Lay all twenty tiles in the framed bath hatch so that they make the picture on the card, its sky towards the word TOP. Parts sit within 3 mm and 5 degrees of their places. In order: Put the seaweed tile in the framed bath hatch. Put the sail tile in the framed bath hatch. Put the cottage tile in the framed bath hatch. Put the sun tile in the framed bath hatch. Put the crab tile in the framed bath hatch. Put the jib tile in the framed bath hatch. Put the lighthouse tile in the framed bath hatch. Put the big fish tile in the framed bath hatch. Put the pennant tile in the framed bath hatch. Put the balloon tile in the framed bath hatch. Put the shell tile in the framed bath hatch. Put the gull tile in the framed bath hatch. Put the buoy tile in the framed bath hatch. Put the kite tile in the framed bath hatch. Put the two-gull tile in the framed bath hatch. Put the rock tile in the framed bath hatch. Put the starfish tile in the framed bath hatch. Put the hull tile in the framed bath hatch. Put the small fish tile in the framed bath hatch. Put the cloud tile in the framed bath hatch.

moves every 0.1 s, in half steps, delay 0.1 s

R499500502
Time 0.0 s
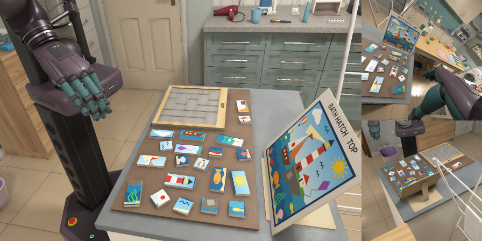C536 R442570368500600500583500444096t515488623i521606624m504606625r487607622l472604602e394488460

Rm500498500
Ri498500500m500481499r500489501l500498501
Ri496500500m500456485r500458494l502476507
Ri495500500m502446462r502437467l506446496
R498498499m502461457r503452448l507440467
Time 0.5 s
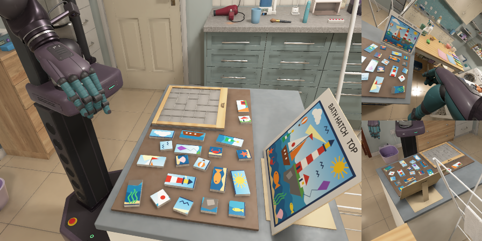C536 R442570369500600500583500444080t515488623i517606624m504559607r488560612l474574609e394488460

Ri498500500m502484471l505464455
Rl501491466
Rm500499494l500501486
Rt500501500i500499500m500500495r500500495l500501495
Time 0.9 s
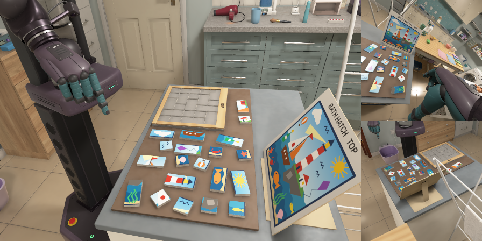C536 R442570368500600500583500444072t515488623i515605624m506543578r490540570l479538562e394488460

R500506500500498500500t500512501i500489501
R503514499500496500500t500515501i500487501
R509532497500492500500t500513498i500485494l500500499
R516552494500486500500t500510494i500492495
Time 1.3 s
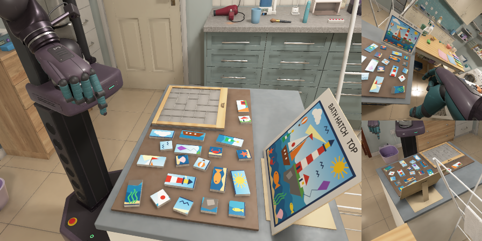C536 R442572368500600500584500446049t515503624i515590624m506543574r490540566l479539560e394488459

R523576491500480500500t500506493i500495493
R527598489500474500500
R532616488500468500500t500502499i500498500
R536630486500464500500t500500498i500500499
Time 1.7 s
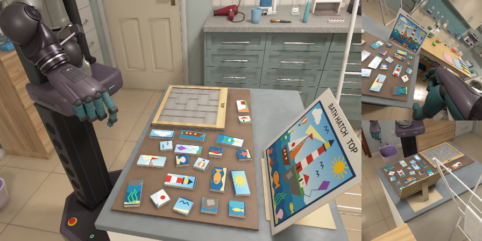C536 R446583367499600500589501455040t515509617i515584617m506543574r490540566l478539560e397489452

R536640486498462499500t499500498
R535646485499460497500t500500498
R532646488499462497500
R528642490499462497500
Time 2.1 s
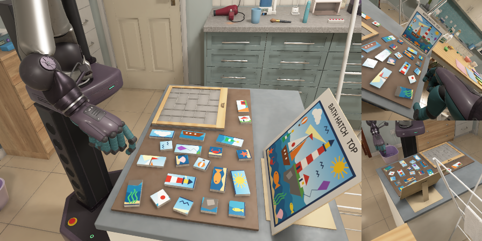C536 R453608364500600500597501477039t515510615i516584616m506543574r490540566l478539560e404497428

R523628494498466499500
R518614495498468499500
R512594496498474499500
R507572497500480500500
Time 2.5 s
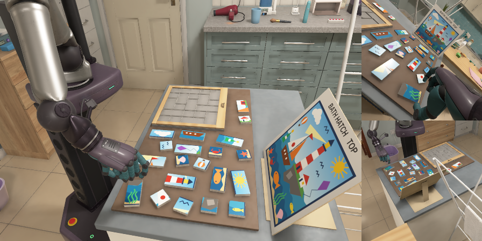C536 R456627363500600500600500495039t515510615i515584616m506543574r490540566l478539560e407507411

R504548501500486500500
hold
R499510502
hold
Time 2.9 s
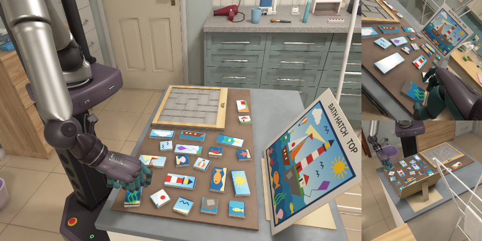C536 R457634362500600500600500501039t515510615i515584616m506543574r490540566l478539560e408511406

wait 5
R498498503
hold
hold
R499498502
hold
hold
hold
R499504502
R500508500
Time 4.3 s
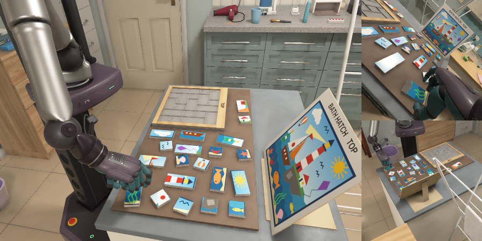C536 R457634363500600500600500501039t515510615i515584616m506543574r490540566l478539560e407511406

R500512500
R500514500
R500514500
R499514502
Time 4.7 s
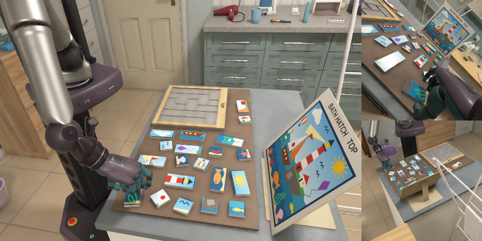C536 R457636362500600500600500501039t515510615i515584616m506543574r490540566l478539560e408513404

R499514502
R499514502
R499514502
R499512502
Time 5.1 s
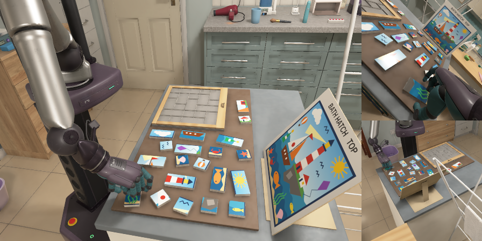C536 R457638362500600500600500501039t515510615i515584616m506543574r490540566l478539560e407514403

R499512502
R499510502
R499510502
R499508502
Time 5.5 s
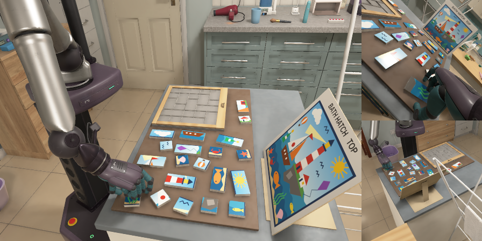C536 R457640362500600500600500501039t515510615i515584616m506543574r490540566l478539560e407515402

R499508502
R499498502
Ri499500500
Rt499500501
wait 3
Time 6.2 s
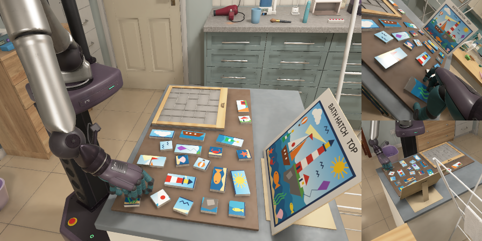C536 R457640362500600500600500501039t515510616i515584616m506543574r490540566l478539560e407515402

R497502501t500503495i501495493
R497506501499500497500t500505493
R497508501t501504493i501495494
R499508502t501504495i501496497
R501508503t501503497i501496498
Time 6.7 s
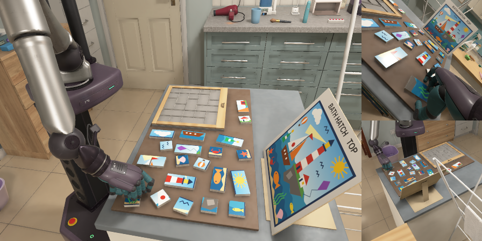C536 R457641362500600500600500501031t515515608i516578608m506543574r490540566l478539560e407516400

R501508503t501505499i501495500
Rt501505499i501495500
Rt501505500i500501500
Rt500499500i500499500
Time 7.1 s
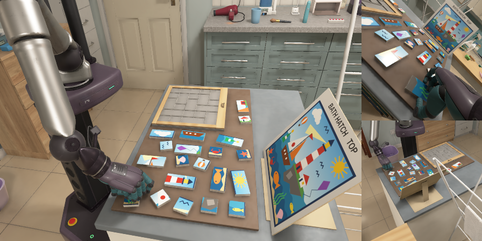C536 R457643362501600500600499501023t517520606i517574608m506543574r490540566l478539560e406517400

Rt500502500i500495499m500500499r500500499l501500499
Rt500505499i501491498m500500497r500500497l501500497
Rt500509498i501490497m500500497
R499498502m500500497r500500497l501500497
R499494502t501509498i502491497m500500497r500500497
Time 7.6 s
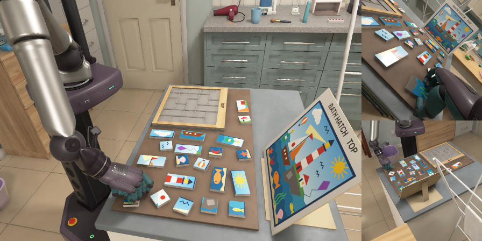C536 R457643362501600500600499501022t516520606i517572607m506543571r490540563l479539557e406517400

R499482502m500500497r500500497l501500498
R499470504m500500497r500500497l500500498
R504458519500508500500t500509497m500500497r500500497l500500498
R509454540500520500500
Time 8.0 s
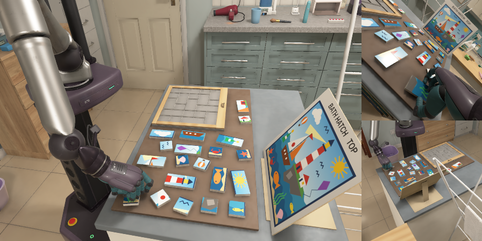C536 R457640362501600500600499501022t517521607i517572608m506544567r491539560l479539554e406514402

R520456574500538500500m500500497r500501498l500501498
R526462600498554499500
R524472603500554500500
R514482594501546503500i501490497m500501499r499501499l500501499e479464546
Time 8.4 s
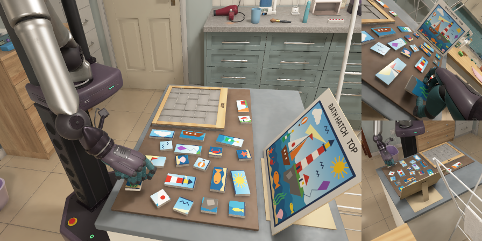C536 R461633373502600499598498480022t516521607i518572608m506544564r491540557l479540552e402506411

R508490581502538504500e517468553
R509492572503534502500e556468567
R513492567502534501500m500501499r500502499l500501500e576468581
R513492559500532500500e576474583
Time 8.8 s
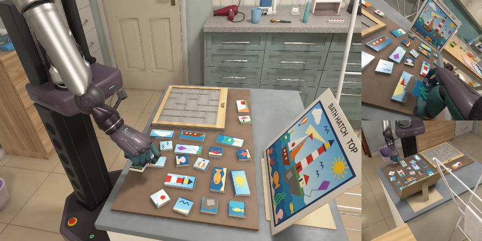C536 R463632386500600500592500460023t517521607i517572608m506545563r490541557l478541551e408501421

R510494553500530500500e566480577
R509494547500526500500e556486567
R510496543498524499500e549490563
R508498542500524500500
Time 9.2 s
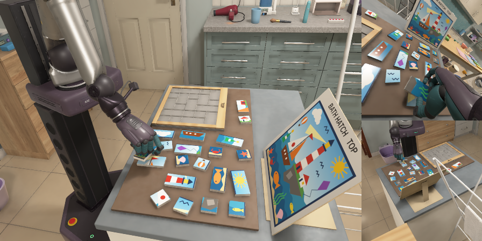C536 R465631395500600500584500446023t517521607i517572608m506545562r490543556l478542551e418498432

R508498542500524500500e549494570
R508498542500524500500e558498583
R510498543500522500500e567502601
R509498544500522500500e571510616
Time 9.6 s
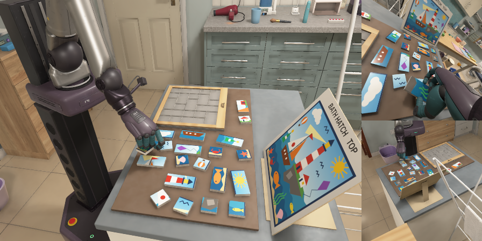C536 R467631401500600500576500435023t517521607i517572608m506545562r490543556l478542551e426497444

R510498546500524500500e568516631
R510496546498524499500e561522638
R512496547497524501500e550528640
R512496547497524501500e538530637
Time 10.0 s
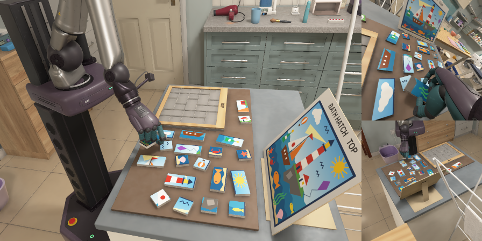C536 R468631408500600501567500426023t517521607i517572608m506545562r490543556l478542551e437500464

R512496547498524499500e525532631
R509496547500524500500e515532621
R513498559500530500500e501536631
R518498577500542500500
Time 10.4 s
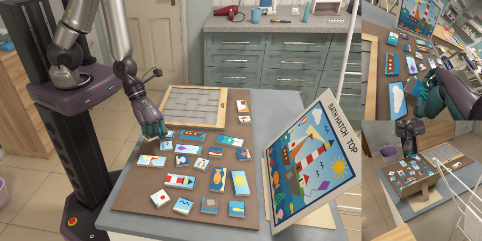C536 R470631416500600500557500418023t517521607i517572608m506545562r490543556l478542551e440505484

R524498596498552499500
R528498618498562499500
R532498638498574499500
R533506648498578499500
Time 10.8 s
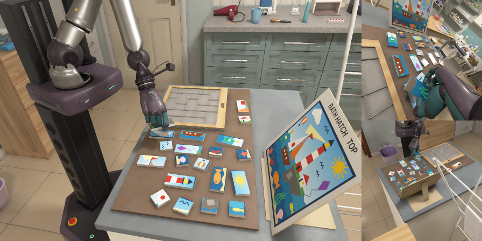C536 R475631431500600500531500405023t517521607i517572608m506545562r490543556l478542551e433510505

R534514646500578500500
R528520626500566500500e522502481
R523524595500550500500e536504471
R513518562502532501500e532504474
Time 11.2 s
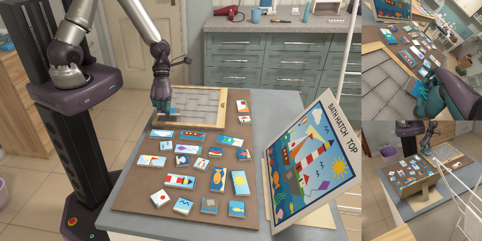C536 R480633453501600499492499400023t517521607i517572608m506545562r490543556l478542551e433511506

R506512533502518501500e521504483
hold
hold
hold
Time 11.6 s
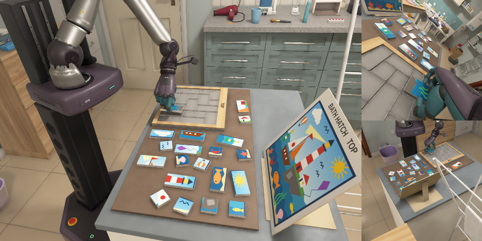C536 R481635459500600499481499402023t517521607i517572608m506545562r490543556l478542551e436512504

hold
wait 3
R498500496
hold
hold
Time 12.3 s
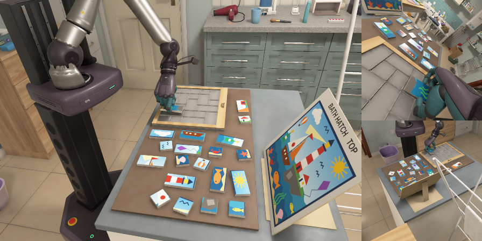C536 R481636459500600500481500402023t517521607i517572608m506545562r490543556l478542551e436512503

hold
hold
R498506499
R498516499e515508496
R500520500e520508492
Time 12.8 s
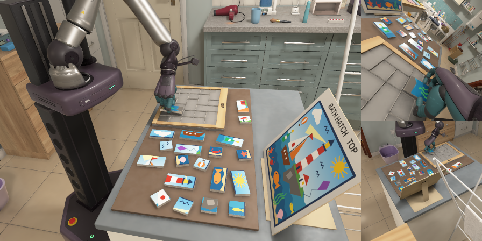C536 R481637459500600500481500402023t517521607i517572608m506545562r490543556l478542551e437512503

R499518497e520506489
hold
hold
hold
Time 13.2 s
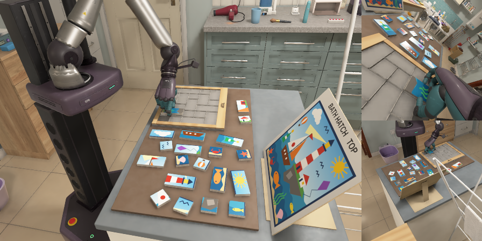C536 R481639458500600500481500402023t516521607i517572608m506545562r490543556l478542551e439513502

hold
Rt502507498i501492497
R499498502t500502499i500497499e503496488
Rt500499500i500501500e504494483
R500494500t498497500i500503500
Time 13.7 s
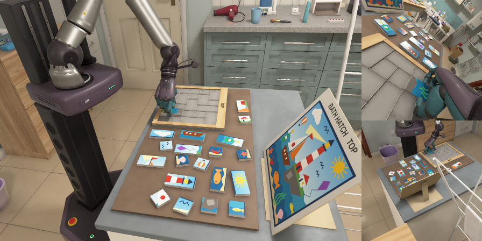C536 R482639459500600500481500402023t516521607i517573608m506545562r490543556l478542551e439512501

R498486499t499495501i500505500e499486477
R498476496500502500500t499491506i498510507m500499505r500500503l501498502e493478471
R495464479500506500500t500493505i498508506m500498507r500499504l501497503e490470457
R495458458500510500500m500498507r500498507l500498505e492468441
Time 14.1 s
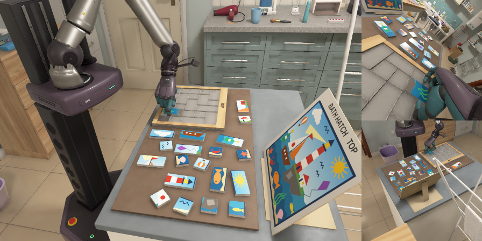C536 R482637458500600500480500402034t515513610i516581613m506544565r490542558l479540552e439511498

R493458421500518500500t500499502m500500506r500499504e501466416
R491464388500526500500m500500505r500500503l500499503e513470392
R490474355500532500500r500500502l501500502e522482389
R489486338500536500500r500500502l501500502e531496400
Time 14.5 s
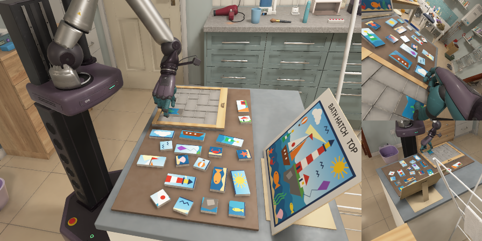C536 R481630443500600500468500405037t515511613i515583614m506543574r490541564l479538557e440505481

R488494330500538500500r500500502e534506400
R487498327500540500500l500500501e536514401
R485498326500540500500r500499501e532518389
R485498323498540499500e530524388
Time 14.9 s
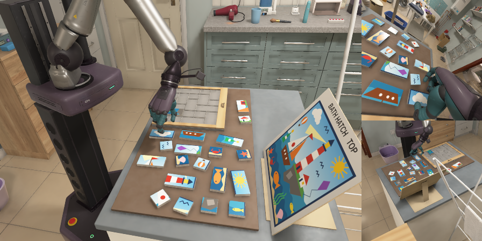C536 R479630416500600500449500414037t515511613i515583614m506543574r490541566l479539559e445506465

R485502323498540499500e526530380
R485508326498540499500e524538376
R485516326501540498500e519548365
R485522326500538500500e514558362
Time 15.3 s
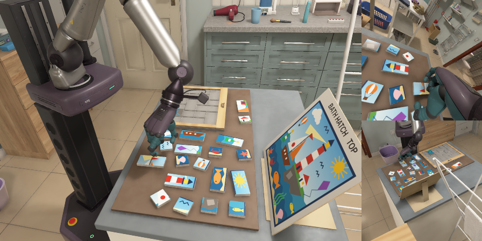C536 R478631388500600500431500427037t515511613i515583614m506543574r490540566l479539559e449512446

R486528336500536500500e507564362
R486530350498534499500e498568368
R489528381499528497500e495562393
R491526414499520497500
